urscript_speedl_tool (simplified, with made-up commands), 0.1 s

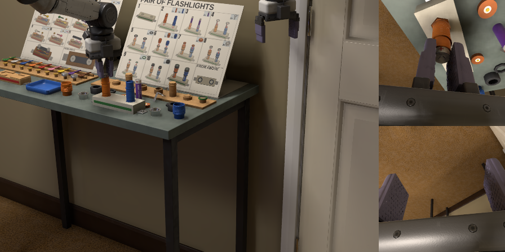R 249 402 1775, 3 100 1, 94 -3 35, 94. L -258 509 1783, 1 100 0, 92 -1 40, 17. Base. Camera 609, 0 36 93, 100 1 0

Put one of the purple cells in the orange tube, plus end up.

right: speedl(in_tool([0.000, 0.000, 0.000, 0.00, 0.00, 0.00]), a=5)
right: rq_move(0)
left: speedl(in_tool([0.000, 0.000, 0.000, 0.00, 0.00, 0.00]), a=5)
left: rq_move(163)
set_base([0.000, 0.000, 0.00])
